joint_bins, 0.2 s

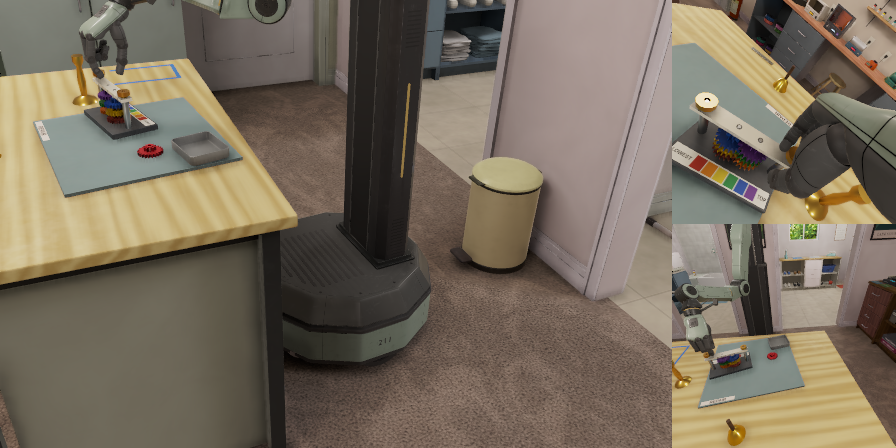R joints 32 13 94 27 -81 -40, 589 -189 870, -1 6 -100, 98 19 0, 18, tips 19 30 149, 20 80 150, 8 52 89, -14 48 79. Torso joints 706. Base. Camera 821 1521 1418, -40 -75 -52, -89 45 2

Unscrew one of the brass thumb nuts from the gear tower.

125 134 119 127 132 129 36 128 128 128 128 129 129 128 128 128 128 128 128 128 128 128 128
